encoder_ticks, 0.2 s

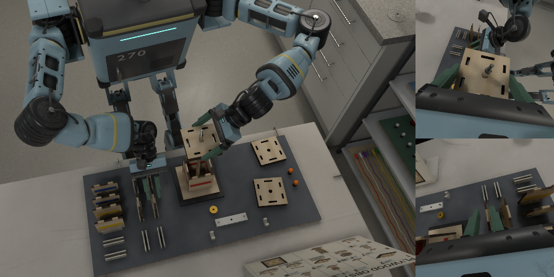R joints 118 19 -132 117 33 -74 -51, 496 -115 134, 68 -8 -73, -12 -99 0, 22. L joints 118 44 -102 108 -56 47 -48, 452 56 298, -9 -70 -71, -99 12 1, 104. Torso joints 448. Base. Camera 984 -207 1250, -47 25 -84, 38 92 7
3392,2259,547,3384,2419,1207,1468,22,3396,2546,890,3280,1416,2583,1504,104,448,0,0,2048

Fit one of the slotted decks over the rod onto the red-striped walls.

3392,2260,547,3384,2419,1207,1468,22,3356,2542,878,3274,1390,2556,1486,94,448,0,0,2048
